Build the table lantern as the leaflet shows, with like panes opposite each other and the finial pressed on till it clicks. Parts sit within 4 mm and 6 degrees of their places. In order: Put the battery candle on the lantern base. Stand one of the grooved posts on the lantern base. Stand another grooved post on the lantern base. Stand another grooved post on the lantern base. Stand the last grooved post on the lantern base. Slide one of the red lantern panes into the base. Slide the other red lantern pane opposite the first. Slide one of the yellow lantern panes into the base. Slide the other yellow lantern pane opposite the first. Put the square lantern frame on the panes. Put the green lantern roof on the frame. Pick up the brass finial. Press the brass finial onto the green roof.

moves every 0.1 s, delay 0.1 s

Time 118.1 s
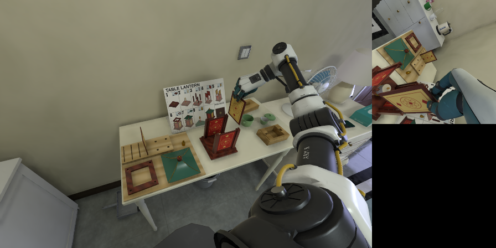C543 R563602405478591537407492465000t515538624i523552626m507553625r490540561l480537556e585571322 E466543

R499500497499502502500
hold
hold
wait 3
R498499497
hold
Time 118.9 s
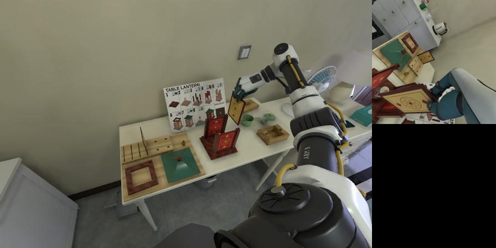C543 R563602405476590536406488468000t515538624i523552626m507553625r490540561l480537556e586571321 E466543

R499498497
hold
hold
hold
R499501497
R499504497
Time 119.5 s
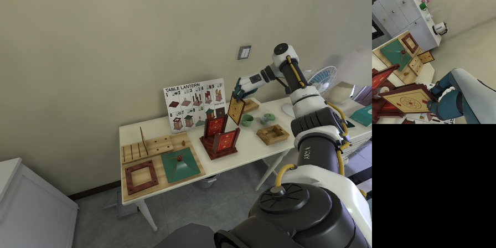C543 R562602405477590536406488468000t515538624i523552626m507553625r490540561l480537556e586571321 E466543

R500506498
R499507498
R499508498
R499507498
R499507498
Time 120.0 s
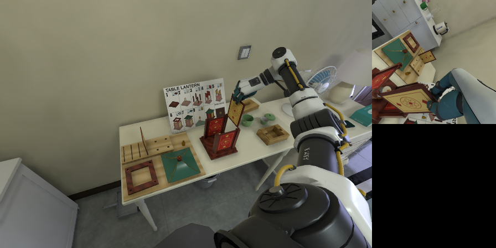C543 R563606405476590536406488468000t515538624i523552626m507553625r490540561l480537556e586572321 E466543

R499506497
R499504497
hold
hold
hold
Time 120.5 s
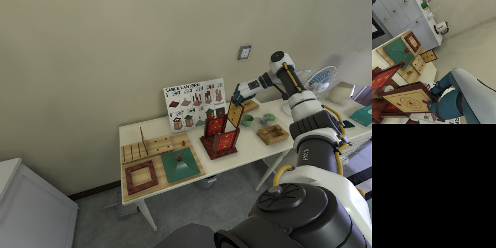C543 R563609405476590536406488468000t515538624i523552626m507553625r490540561l480537556e586573320 E466543

R498506498
R499515498
R499524497
R499528498
R499531498
R499531498
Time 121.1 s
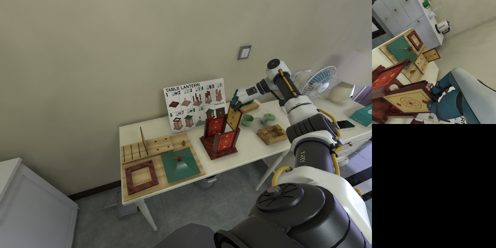C543 R563619405476590535406488468000t515538624i523552626m507553625r490540561l480537556e585577320 E466543

R499531497
R498530497
R498528497
R499525498
R499519498
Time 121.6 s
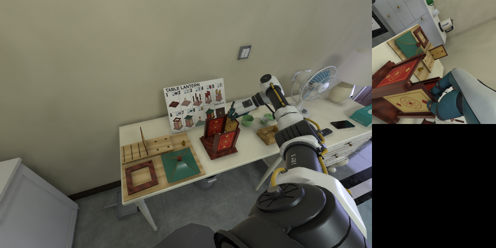C543 R562635405476590536406488468000t515538624i523552626m507553625r490540561l480537556e579583322 E466543

R499513498
R499509497
R498507496
R499503497
hold
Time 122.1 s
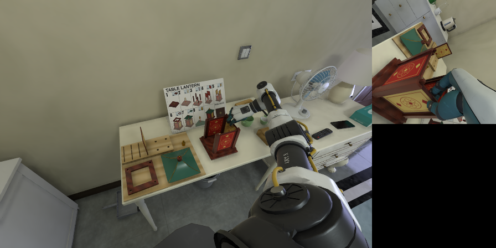C543 R563644405476590535406488468000t515538624i523552626m507553625r490540561l480537556e574585324 E466543

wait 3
Rt502510497i499494498m500496499l500499500
Rt501503499i500498499m500499499l500499500
Rt500499500i500501500m500501500l500501500
Rt500497500i500503500m500503500l500501500
Rt500495500i500506500m500505500
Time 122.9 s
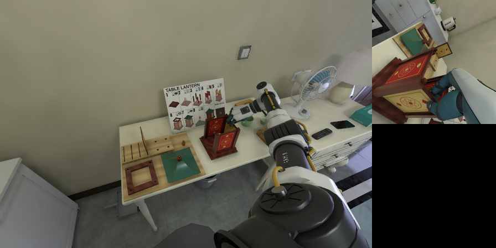C543 R563644405476590536406488468001t515537624i524553626m507554625r490540561l479537556e573585325 E466543

Rt500490500i500515500m500510500r500500502l500500501
Rt500493500i500511499m499508500l500501503
Rt500497500i500506499r500500502
Rr500500502l500501502
Ri500499500r500500502
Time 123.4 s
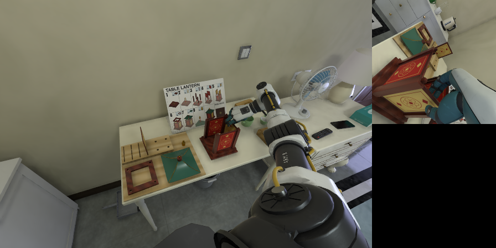C543 R563644405476590536406488468021t515528624i524565625m506564625r490540563l479538558e573585325 E466543

Rr500500502l500501501
Rr500500502
R499495496
R499485497
R499474497
R496463496
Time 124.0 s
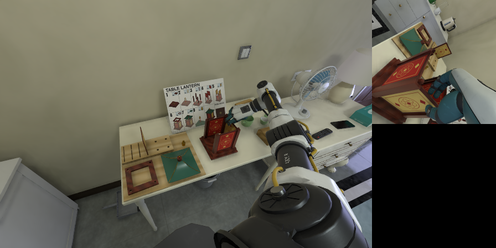C543 R563641405477590536406488468020t515529624i524564625m506564625r490540566l478539559e575585324 E466543

R490460495501500499500
R475465494
R459475493501500500500
R447484492501500500500
R443489492502500499500
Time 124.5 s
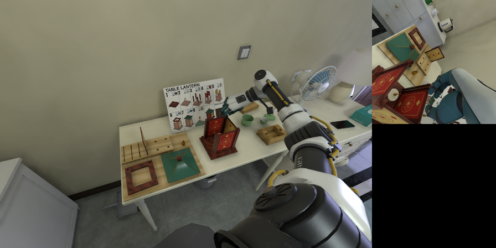C543 R551626404478590537406490468020t515529624i524564625m506564625r490540566l478539559e585581318 E466543

R442492491
R441494491502500500500
R442496492502500500500
R441497492502500499500
R442498493502500499500
